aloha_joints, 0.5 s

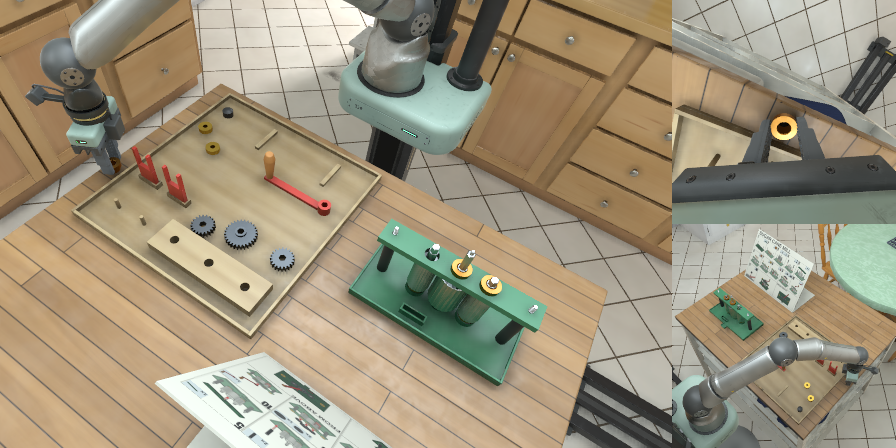R joints 28 55 -2 69 2 56 29, 608 -323 24, 0 0 -100, -86 -50 0, 30. Torso joints 536. Base. Camera 924 331 718, -54 -25 -81, -54 84 10
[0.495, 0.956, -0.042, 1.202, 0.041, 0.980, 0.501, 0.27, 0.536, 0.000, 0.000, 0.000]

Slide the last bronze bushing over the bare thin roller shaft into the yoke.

[0.469, 0.823, -0.050, 1.226, 0.042, 1.089, 0.520, 0.00, 0.536, 0.000, 0.000, 0.000]
